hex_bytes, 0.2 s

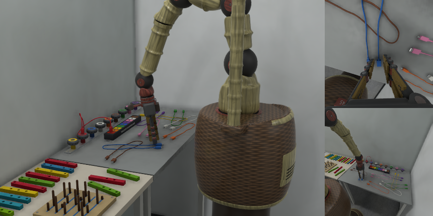R -39 696 1904, 15 99 2, -9 0 100, 29. Base. Camera 734, 0 28 96, 100 0 0

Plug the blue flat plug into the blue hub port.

80380288C7FF7FC7EEC80800800800
